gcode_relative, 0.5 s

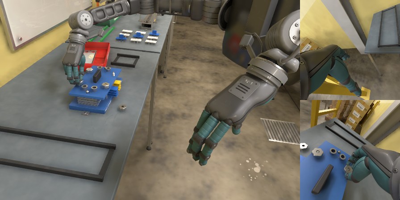R 595 -360 89, -1 1 -100, 68 73 0, 21, tips 14 29 124, 24 66 125, 5 64 125, -10 40 60. L 496 235 229, 0 0 -100, -100 0 0, 96, tips 15 12 123, 21 -106 124, 4 -106 125, -12 -107 122. Base. Camera 792 433 533, -46 -69 -56, -85 53 5

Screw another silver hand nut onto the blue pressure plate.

T1 G91 G1 X-0.6 Y0.2 Z-1.2 A-0.6 B0.4 C-39.9 S6.1
T1 M100 (ring) 0.0 1.0 -2.4
